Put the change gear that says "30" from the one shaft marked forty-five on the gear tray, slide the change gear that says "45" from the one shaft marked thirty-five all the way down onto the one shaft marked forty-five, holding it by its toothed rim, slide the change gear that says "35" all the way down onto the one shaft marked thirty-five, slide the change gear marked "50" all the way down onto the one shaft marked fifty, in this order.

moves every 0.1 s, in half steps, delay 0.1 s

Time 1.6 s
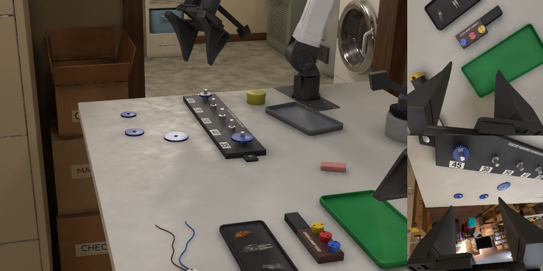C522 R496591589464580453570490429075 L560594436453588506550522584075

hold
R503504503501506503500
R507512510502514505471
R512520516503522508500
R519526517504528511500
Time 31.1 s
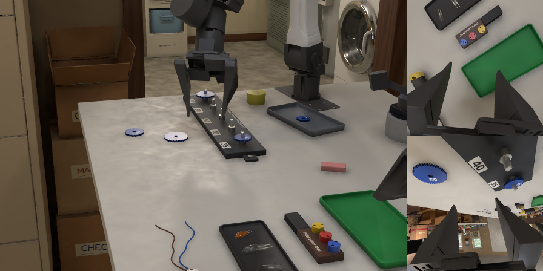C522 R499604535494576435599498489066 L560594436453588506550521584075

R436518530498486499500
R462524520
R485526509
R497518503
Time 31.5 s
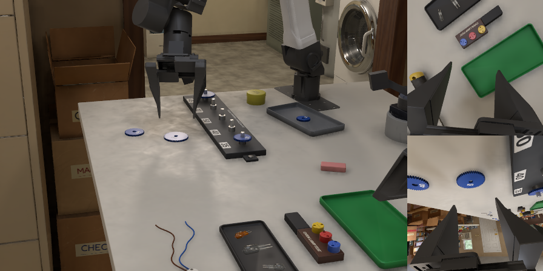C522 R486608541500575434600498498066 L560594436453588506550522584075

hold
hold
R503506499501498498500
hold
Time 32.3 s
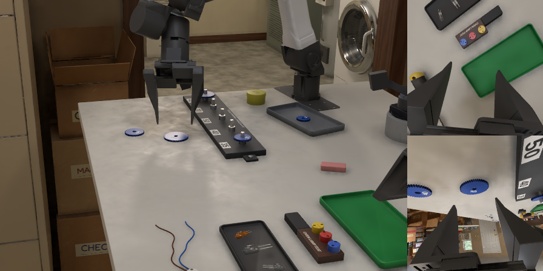C522 R486611541501576435600498498066 L560594436453588506550522584075

R507538499
R504532500
R503524499
hold
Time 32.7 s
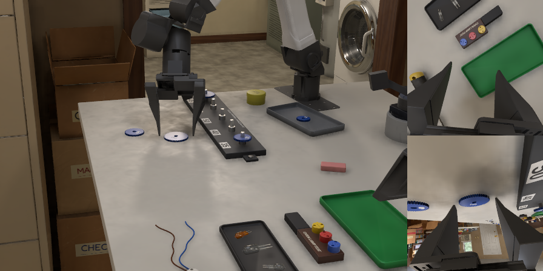C522 R487616541501576435600497498065 L560594436453588506550522584075

hold
R502510501500500500460
R503510499500500500460
R504512500501498498460
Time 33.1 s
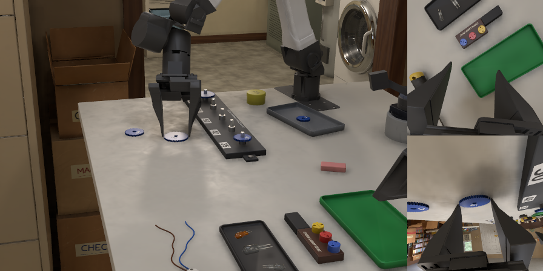C522 R487616540500576435600498498049 L560594436453588506550522584075

R504512502503500499490
R506508501503498499490
R504490502503500499490
R504470502
R502452501
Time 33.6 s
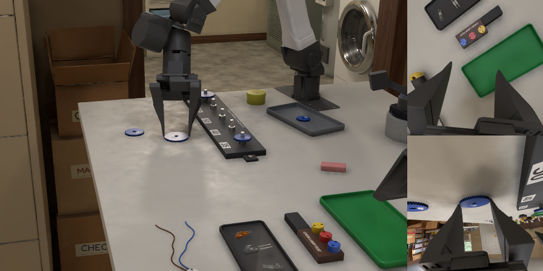C522 R487615540501576435600497499049 L560594436453588506550522584075

R498444499
R496452498
R499466497
R501480498
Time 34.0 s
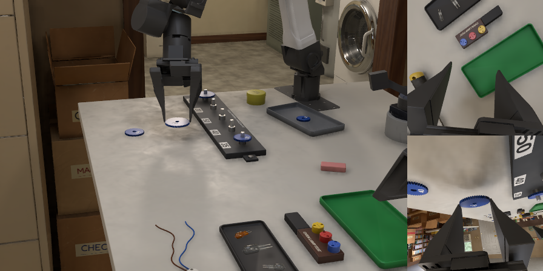C522 R488607540501576435600497499049 L560594436453588506550522584075

hold
hold
hold
R505494502499510502500
R512492508499524502500
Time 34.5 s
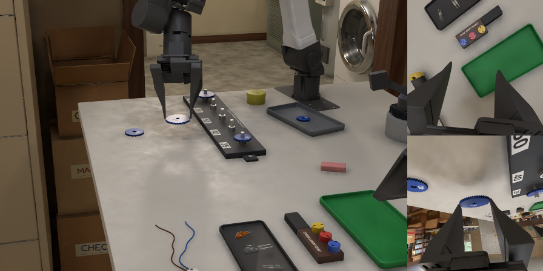C522 R488606541501576435600497498049 L560594436453588506550522584075

R519492515500542500500
R523492521500554500500
R528492526500562500500
R532492527500566500500
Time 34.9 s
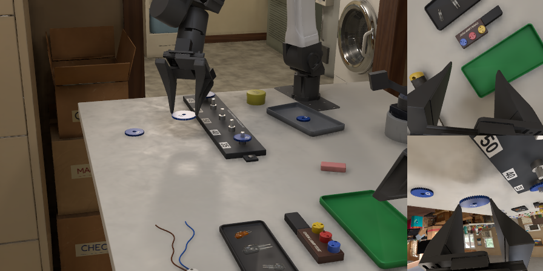C522 R492605544483576438595497470049 L560594436453588506550522584075

R532494526500566500500
R534496526500566500500
R535494529500568500500
R537492534500568500500
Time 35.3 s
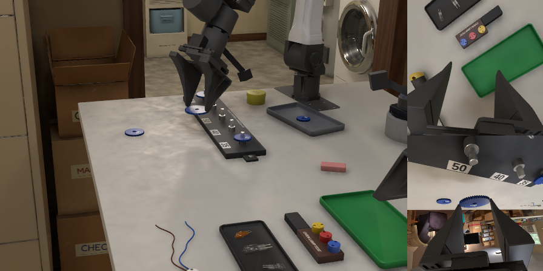C522 R498604549459577451574497433049 L560594436453588506550522584075

R535490533500568500500
R534492533500568500500
R533494530500566500500
R531496529500562500500
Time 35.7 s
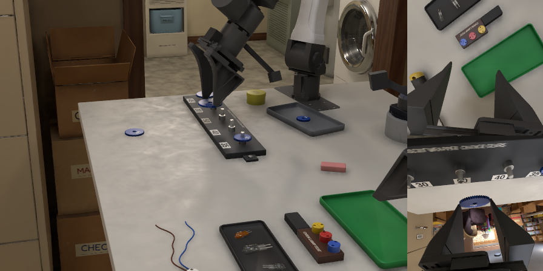C522 R504603555442577474537496407049 L560594436453588506550522584075

R528502526500554500500
R523508521503544499500
R514512513500530500500
R507516508500518500500
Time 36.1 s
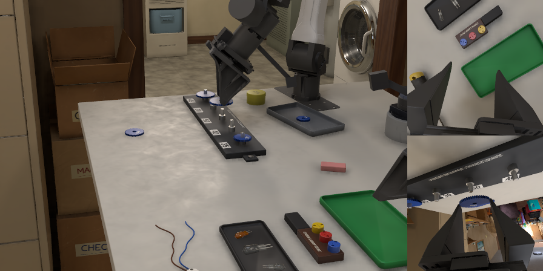C522 R510605560437578496503497400049 L560594436453588506550522584075

R503512503
R503508503502504501500
hold
hold
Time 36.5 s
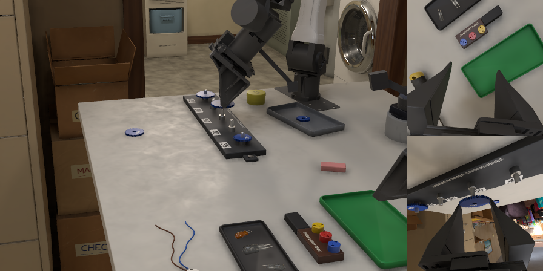C522 R510605560437577498499497400049 L560594436453588506550522584075

R501508503
R500512504502502501500
R500512504
R499510502
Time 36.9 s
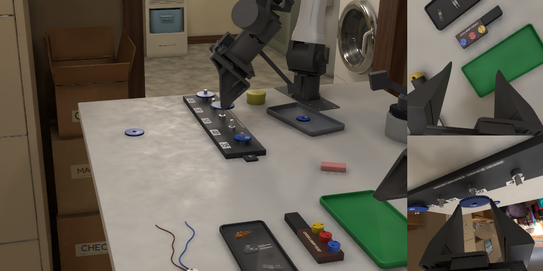C522 R510607560437577499498497400049 L560594436453588506550522584075

R499506502500502500500
hold
hold
R500506500
R500508500
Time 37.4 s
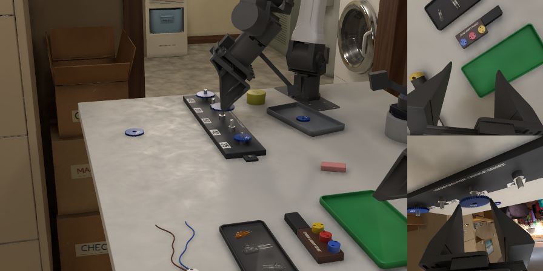C522 R510607561437577499498497400049 L560594436453588506550522584075

hold
R499506502
R500508504
R503512503
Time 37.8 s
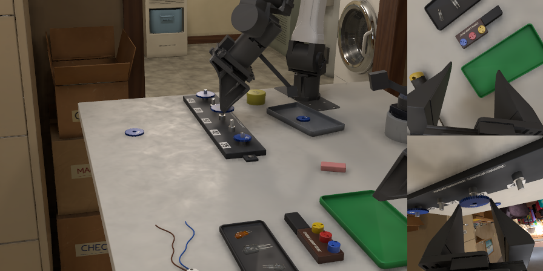C522 R510608561437577499498497400049 L560594436453588506550522584075

R503518503
R501520503
R500520500
R498518499
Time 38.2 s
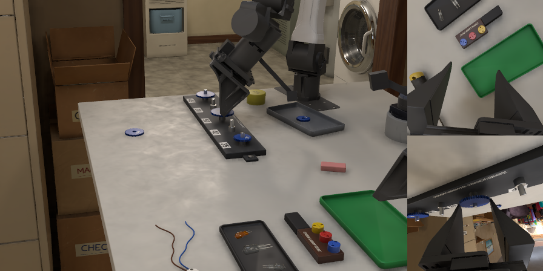C522 R510611560437577499498497400049 L560594436453588506550522584075

R499514497
hold
hold
R501510498500500500515
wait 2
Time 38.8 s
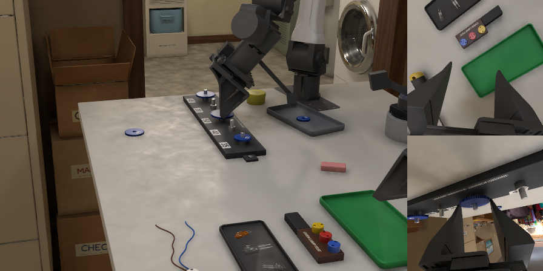C522 R510611560436577499498497400050 L560594436453588506550522584075

R496508498500500500500
R496494498
R496464498
R497436497497500501500
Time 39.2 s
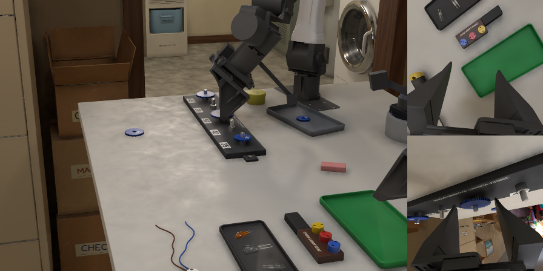C522 R510612561437577500498498400064 L560594436453588506550522584075

R497414497
R501412498
R502420501
R503436503
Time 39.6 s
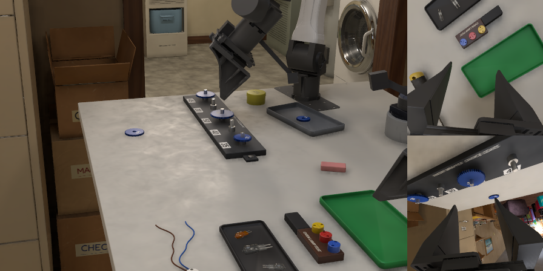C522 R510598560436577499498497400064 L560594436453588506550522584075

R505454504
R502470505
hold
hold
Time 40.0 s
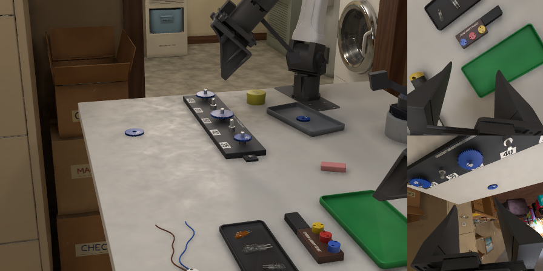C522 R510589561437577499498497400064 L560594436453588506550522584075

hold
hold
hold
hold
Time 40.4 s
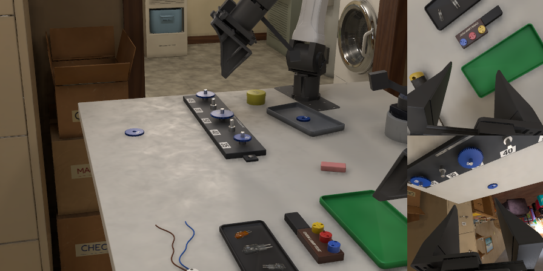C522 R510589561437577499498497400064 L560594436453588506550522584075

hold
hold
hold
hold
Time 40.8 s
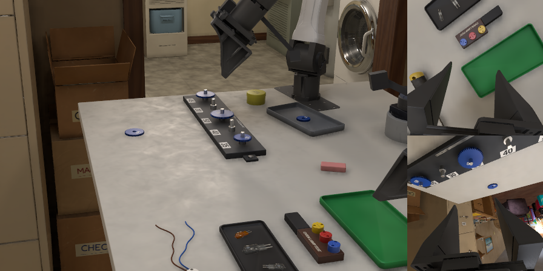C522 R510589561437577499498497400064 L560594436453588506550522584075

done
